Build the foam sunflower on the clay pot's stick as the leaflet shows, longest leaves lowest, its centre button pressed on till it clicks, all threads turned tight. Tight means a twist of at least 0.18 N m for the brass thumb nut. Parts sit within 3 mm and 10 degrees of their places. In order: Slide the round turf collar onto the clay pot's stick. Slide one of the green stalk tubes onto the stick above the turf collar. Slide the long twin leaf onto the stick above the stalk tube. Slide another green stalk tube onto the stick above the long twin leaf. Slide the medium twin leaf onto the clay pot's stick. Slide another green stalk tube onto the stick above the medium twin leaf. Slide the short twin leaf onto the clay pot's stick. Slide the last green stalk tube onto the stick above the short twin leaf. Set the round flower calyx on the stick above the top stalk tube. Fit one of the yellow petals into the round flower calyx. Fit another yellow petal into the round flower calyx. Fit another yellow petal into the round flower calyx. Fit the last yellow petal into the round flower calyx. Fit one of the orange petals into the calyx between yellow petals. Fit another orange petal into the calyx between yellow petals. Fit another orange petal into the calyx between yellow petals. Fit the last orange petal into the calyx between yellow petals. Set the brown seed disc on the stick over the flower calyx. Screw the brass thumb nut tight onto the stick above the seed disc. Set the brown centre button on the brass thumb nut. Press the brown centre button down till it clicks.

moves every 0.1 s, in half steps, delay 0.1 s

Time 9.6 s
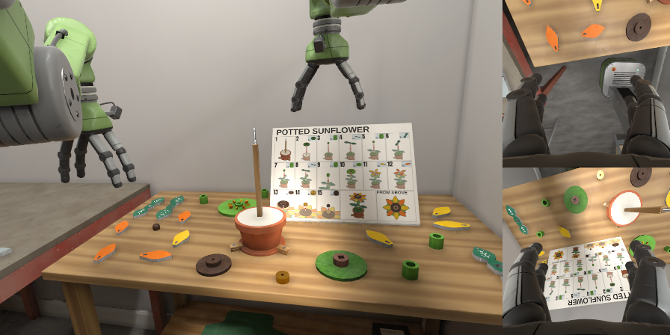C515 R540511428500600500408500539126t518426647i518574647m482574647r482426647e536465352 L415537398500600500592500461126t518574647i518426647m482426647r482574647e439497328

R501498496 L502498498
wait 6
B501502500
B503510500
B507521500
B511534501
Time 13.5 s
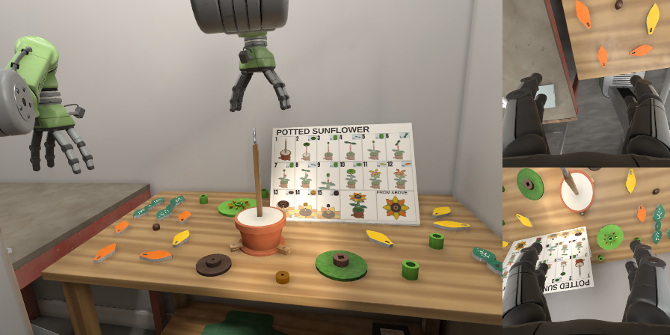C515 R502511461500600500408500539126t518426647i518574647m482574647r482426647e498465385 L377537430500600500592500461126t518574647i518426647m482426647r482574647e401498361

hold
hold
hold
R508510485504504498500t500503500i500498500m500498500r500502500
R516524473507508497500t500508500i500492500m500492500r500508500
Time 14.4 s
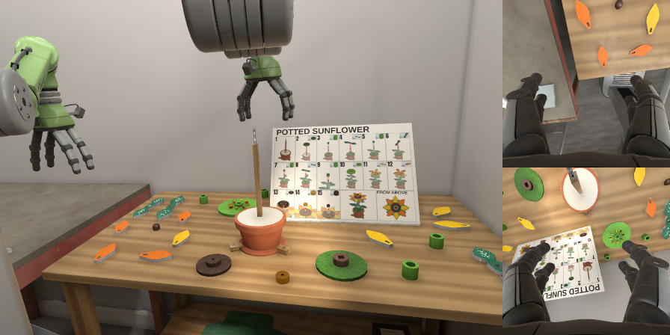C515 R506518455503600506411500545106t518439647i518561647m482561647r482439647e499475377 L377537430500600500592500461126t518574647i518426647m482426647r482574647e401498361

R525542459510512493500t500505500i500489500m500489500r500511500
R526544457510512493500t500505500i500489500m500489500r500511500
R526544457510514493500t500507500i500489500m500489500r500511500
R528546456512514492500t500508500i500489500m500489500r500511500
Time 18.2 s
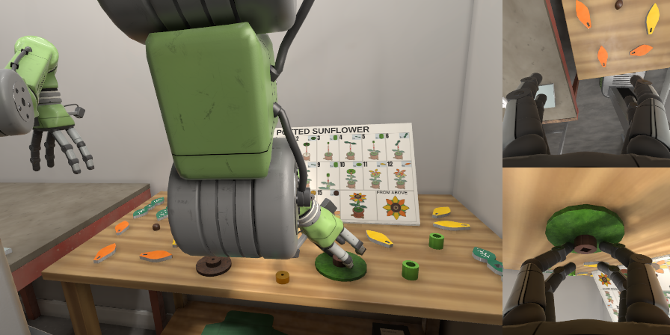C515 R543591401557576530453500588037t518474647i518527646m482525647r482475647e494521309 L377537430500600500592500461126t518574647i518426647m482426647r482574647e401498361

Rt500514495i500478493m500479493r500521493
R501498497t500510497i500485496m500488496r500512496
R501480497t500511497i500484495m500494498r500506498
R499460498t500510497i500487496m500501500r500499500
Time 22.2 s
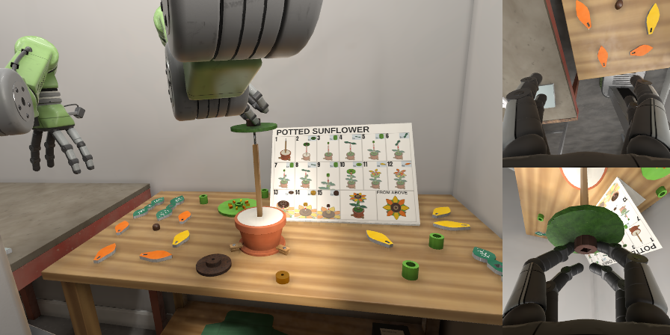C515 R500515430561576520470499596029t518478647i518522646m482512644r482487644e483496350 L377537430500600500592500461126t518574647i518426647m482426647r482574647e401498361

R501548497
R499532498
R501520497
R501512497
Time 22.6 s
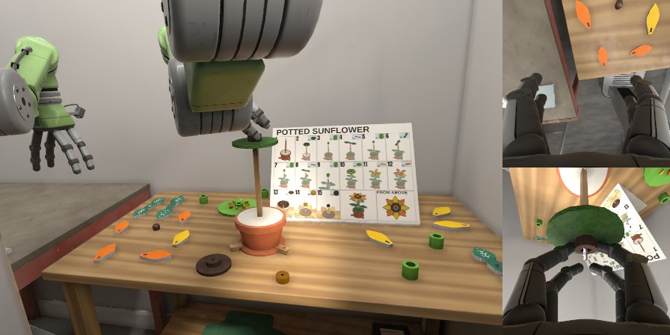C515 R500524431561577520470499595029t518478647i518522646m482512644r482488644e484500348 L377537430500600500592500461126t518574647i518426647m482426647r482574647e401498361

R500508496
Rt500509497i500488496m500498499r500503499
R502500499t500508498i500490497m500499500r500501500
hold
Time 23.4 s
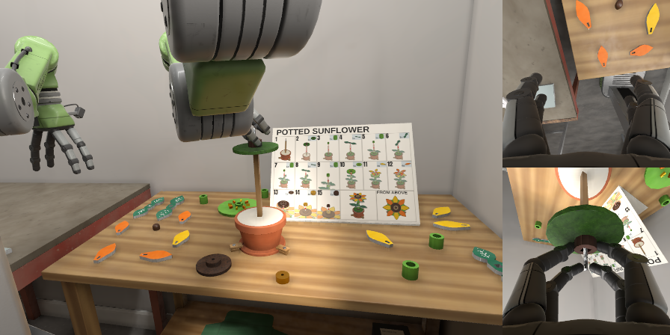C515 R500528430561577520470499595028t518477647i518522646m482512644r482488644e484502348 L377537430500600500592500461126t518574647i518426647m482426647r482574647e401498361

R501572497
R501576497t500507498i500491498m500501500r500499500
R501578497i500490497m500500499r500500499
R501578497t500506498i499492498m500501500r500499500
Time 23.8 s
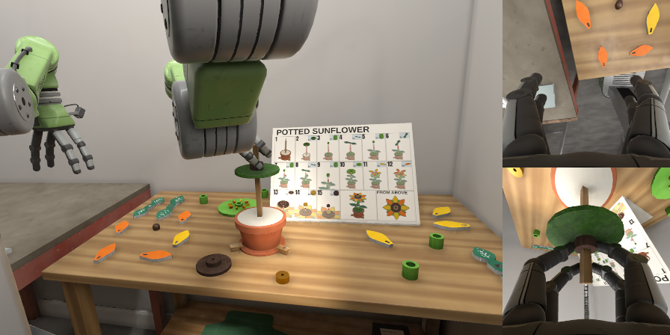C515 R500543430561577520470499595029t518477647i518522646m482512644r482488644e485507346 L377537430500600500592500461126t518574647i518426647m482426647r482574647e401498361

R501578497t500508498i499490497m500499500r500501500
R499576498t500510497i499487496m500496499r500504499
R499576498t500512496i499484495m500494498r500506498
R501568497t500510497i499487496m500497499r500503499
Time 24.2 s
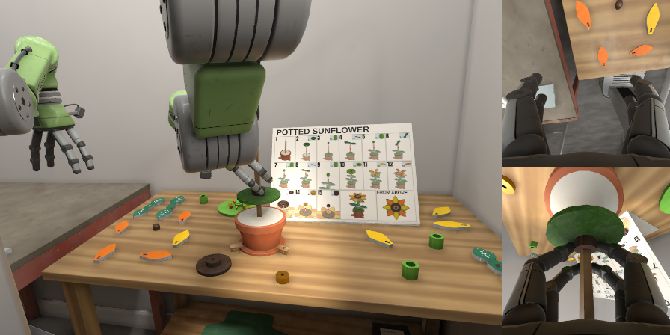C515 R500559431561577520470499595028t518477647i518521646m482511643r482490643e485511345 L377537430500600500592500461126t518574647i518426647m482426647r482574647e401498361

R501556497i499487495
R501538497t500508498i499490497m500503501r500497501
R501524497i499490497
R501512497t501505499i499495499m500507503r500493503
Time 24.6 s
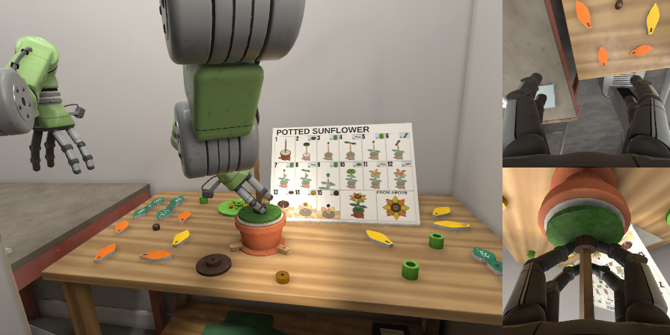C515 R500570431561577520470499595028t518477647i518521646m482509643r482491643e485513345 L377537430500600500592500461126t518574647i518426647m482426647r482574647e401498361

Ri499495499m500506502r500494502
Rt501506498i499493498m500503501r500497501
Rt501507498i499491497m500499499r500501499
Rt500506498i499492498m500497499r500503499
R501502497500500500500t500502500i500498500m500499500r500501500
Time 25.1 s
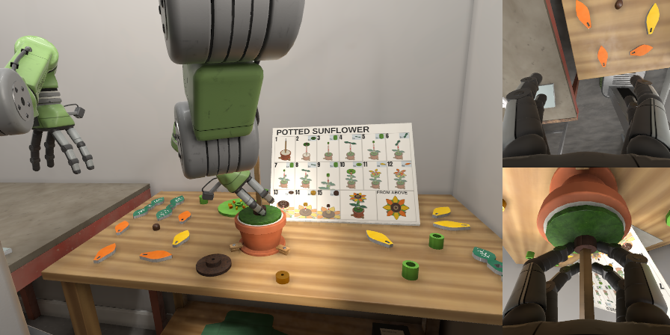C515 R500571431561577520470499595029t518477647i518521646m482514645r482486645e485513345 L377537430500600500592500461126t518574647i518426647m482426647r482574647e401498361

Rt500499500i500501500m500502501r500498501
Rt500499500i500502500m500503501r500497501
Rt500498500i500503500m500504500r500496500
Rt500498500i500503500m500504500r500496500
R498500496t501494500i500507500m500509500r500491500
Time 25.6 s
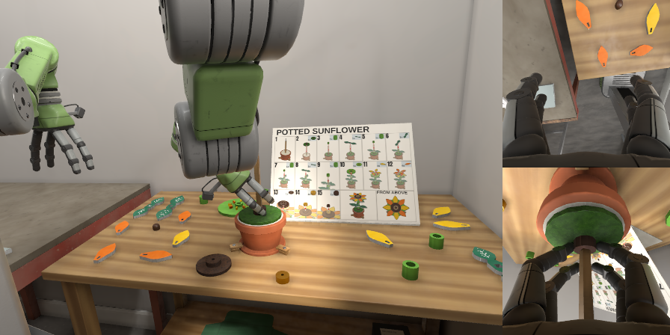C515 R499571431561577520470499595032t518475647i518523646m482516645r482484645e485513345 L377537430500600500592500461126t518574647i518426647m482426647r482574647e401498361

R487484491t501489500i500513500m500514501r500486501
R472466487t501489499i500513500
R455440484t500496500i500505500m500508501r500492501
R445426477t500502500i500499500m500504501r500496501
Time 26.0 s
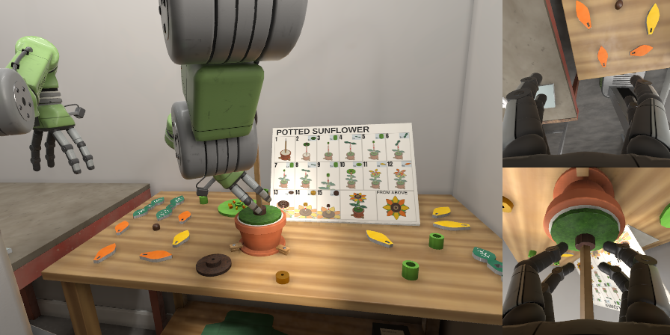C515 R496566429561577520470499595054t518465646i518534646m482529646r482471646e484513344 L377537431500600500592500461126t518574647i518426647m482426647r482574647e401498361

R446424461
R456438445
R484466433
R509492425
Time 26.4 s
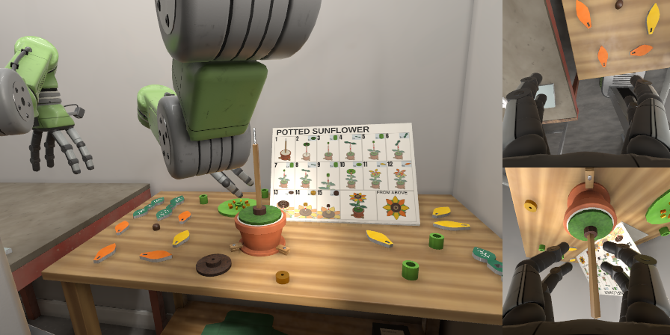C515 R485553421560577521469498595049t518467647i518532646m482531647r482469647e482511340 L377537430500600500592500461126t518574647i518426647m482426647r482574647e401498361

R521508424
R525510426
R528512427
R531514426
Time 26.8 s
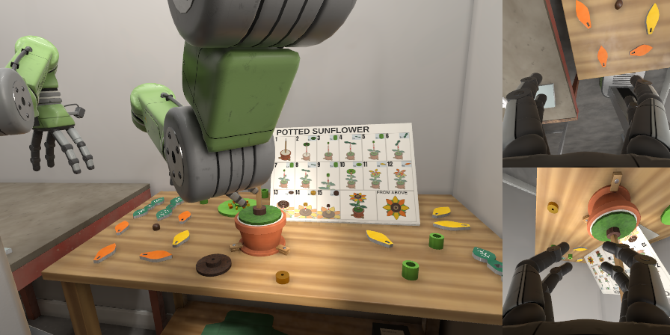C515 R489554406560577521469498595049t518468647i518532646m482531647r482469647e488514328 L377537430500600500592500461126t518574647i518426647m482426647r482574647e401498361

R544518424
R560522425
R583528436
R599532451
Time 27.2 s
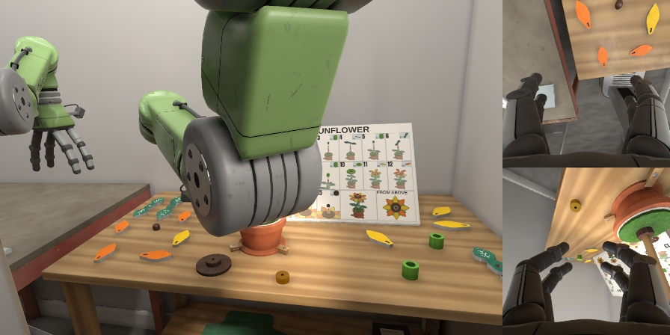C515 R499558391561577521469499595049t518468647i518532646m482531647r482469647e496516313 L377537430500600500592500461126t518574647i518426647m482426647r482574647e401498361

R604532473
R601530490
R597528498
R594526502
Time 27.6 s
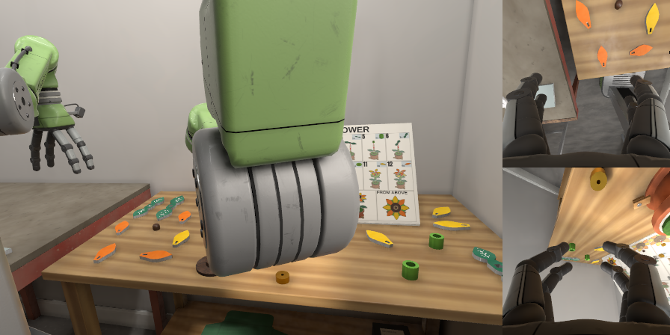C515 R520564387560577520470499595049t518468647i518532646m482531647r482469647e499516300 L377537430500600500592500461126t518574647i518426647m482426647r482574647e401498361

R592526503
R594526502
R596526501499500498500
R597526503
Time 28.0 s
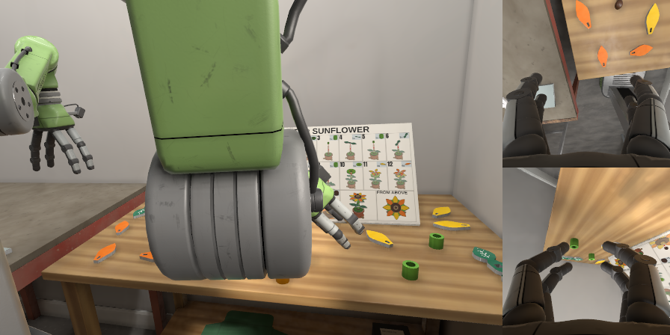C515 R539570387561577520470499595049t518468647i518532646m482531647r482469647e494517298 L377537430500600500592500461126t518574647i518426647m482426647r482574647e401498361

R601528503
R605528503
R605528503
R601528503
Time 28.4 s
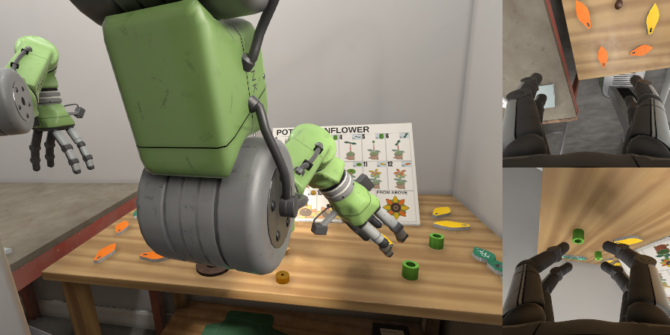C515 R560576388561577519470500595049t518468647i518532646m482531647r482469647e491519304 L377537430500600500592500461126t518574647i518426647m482426647r482574647e401498361

R582522501
R560514500
R533508500
hold
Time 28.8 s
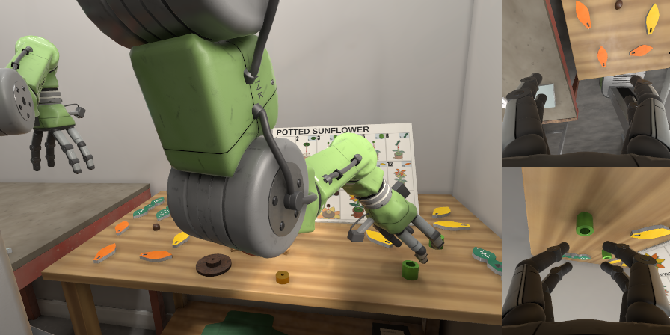C515 R575580388561577520470500595049t518468647i518532646m482531647r482469647e494520312 L377537430500600500592500461126t518574647i518426647m482426647r482574647e401498361

hold
hold
hold
hold
R499512498t500502500i500498500m500497500r500503500
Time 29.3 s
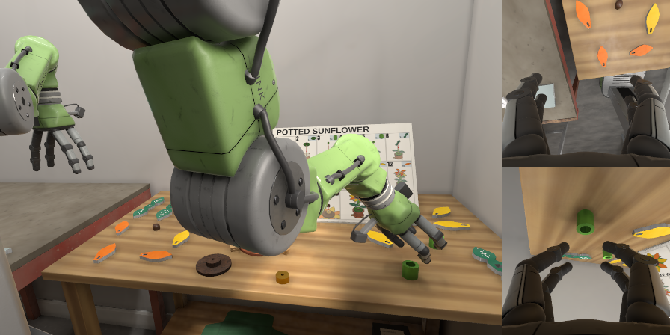C515 R576581388561577519470500595049t518468647i518532646m482531647r482469647e494521313 L377537430500600500592500461126t518574647i518426647m482426647r482574647e401498361

R499524498t500507499i500491499m500490498r500510498
R499534498t500502500i500497500m500497500r500503500
R499538498i500501500m500502500r500498500
R497536499
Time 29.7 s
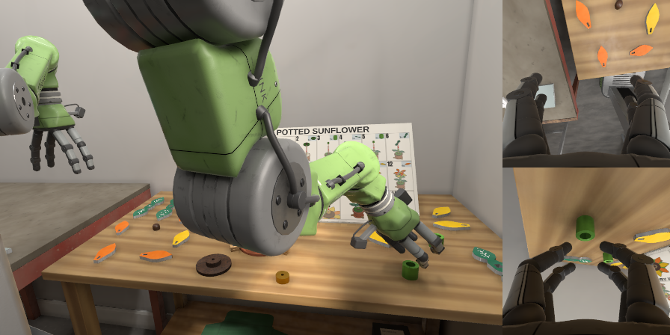C515 R576585388561577519470500595039t518472646i518527646m482525646r482475646e495521314 L377537430500600500592500461126t518574647i518426647m482426647r482574647e401498361

R497528499
R499516498t500499500
hold
hold
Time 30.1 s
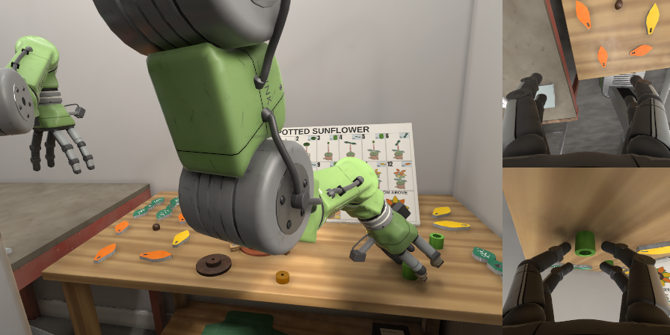C515 R576591388561577519470500595045t518470647i518530646m482530646r482470646e496521315 L377537430500600500592500461126t518574647i518426647m482426647r482574647e401498361

hold
hold
hold
R499498498
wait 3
Rt500506500i500495500m500495500r500505500
Rt500511500i500490500m500489500r500511500
Rt500511500i500489500m500489500r500511500
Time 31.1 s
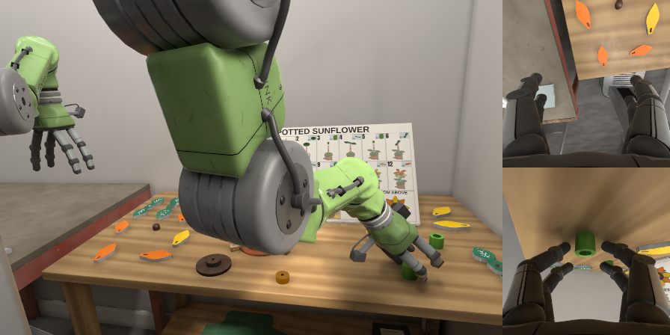C515 R576591388561577519470500595043t518471647i518530646m482529646r482471646e496521315 L377537430500600500592500461126t518574647i518426647m482426647r482574647e401498361

Rt500503499i500496499m500496499r500504499
Rt500507498i500489497m500490497r500510497
Rt500512495i500483494m500484494r500516494
Rt500514496i500481494m500482494r500518494
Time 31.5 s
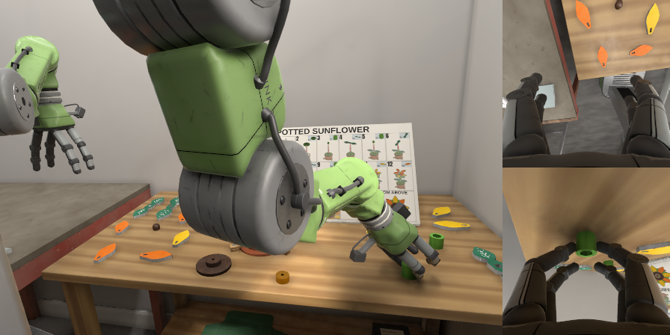C515 R576591388561577519470500595025t518480646i518521645m482519645r482481645e496521315 L377537430500600500592500461126t518574647i518426647m482426647r482574647e401498361

hold
R499488498t500514495i500481494
R499468498t500512496i500483494m500496499r500504499
R494446501t500510497i500486496m500500501r500500501
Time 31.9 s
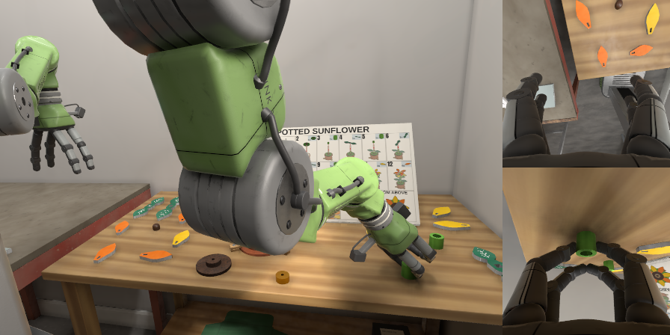C515 R576590388561577519470500595022t518482646i518519646m482506641r482494641e495521315 L377537430500600500592500461126t518574647i518426647m482426647r482574647e401498361

R485434505t500507498i500489497m500503502r500497502
R471426514t500506498i500492498m500505502r500495502
R455422526t500504499i500494499m500506502r500494502
R439418535t500503499i500495499m500506502r500494502
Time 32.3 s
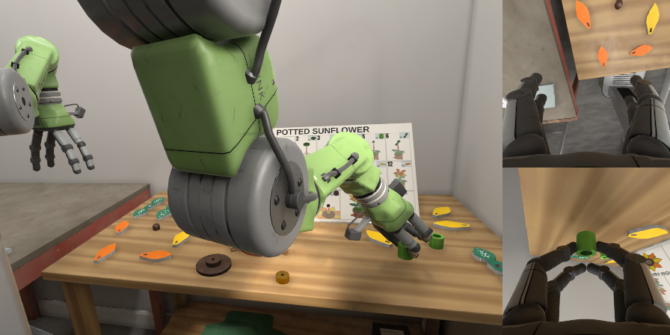C515 R573578390561577520470500595023t518481647i518520646m482509643r482491643e494520312 L377537430500600500592500461126t518574647i518426647m482426647r482574647e401498361

R430414540t500502499i500496499m500506502r500495502
R427412541t500502499i500497499r500496501
R426412540m500503501r500497501
R424414540t500504499i500494498m500499499r500501499
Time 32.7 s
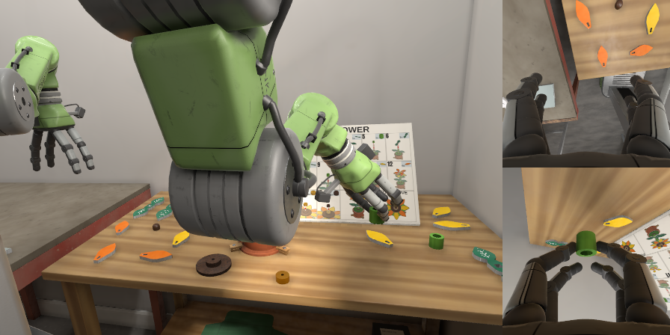C515 R559560398561576520470500595025t518480647i518521647m482515646r482485646e495519313 L377537430500600500592500461126t518574647i518426647m482426647r482574647e401498361

R423414543t500507497i500489496m500494497r500506497
R422414546t500509497i500487496m500491497r500508497
R421418544t500510497i500486495m500492497r500508497
R419422545t500511496i500484494m500493497r500507497
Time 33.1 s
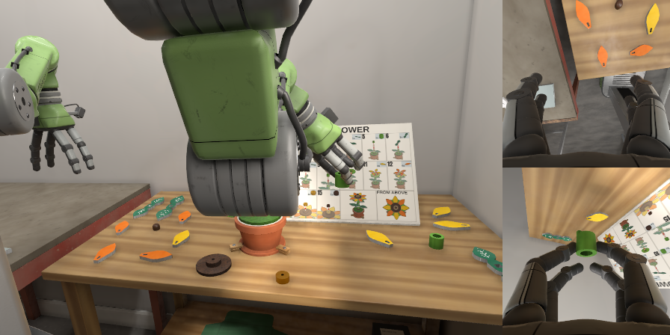C515 R543543406561576520470500595023t518481646i518520646m482511644r482489643e496516320 L377537430500600500592500461126t518574647i518426647m482426647r482574647e401498361

R421428544t500509497i500486495m500497499r500503499
R428436541t500507498i500489497m500502501r500498501
R437446534t500505498i500492497m500505502r500495502
R443454529t500504499i500494499m500506503r500494503
